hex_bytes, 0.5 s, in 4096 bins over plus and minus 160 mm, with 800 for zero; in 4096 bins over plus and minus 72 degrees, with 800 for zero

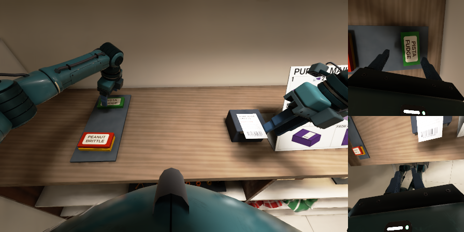R 248 308 237, -43 90 7, 90 42 6, 30. L -275 439 517, -34 93 13, 22 -6 97, 85. Base. Head -1 48. Camera 525, 0 74 67, 100 0 0

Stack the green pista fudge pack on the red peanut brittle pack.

800800800800800800BA38198948137ED7FA80F39B800800800800800
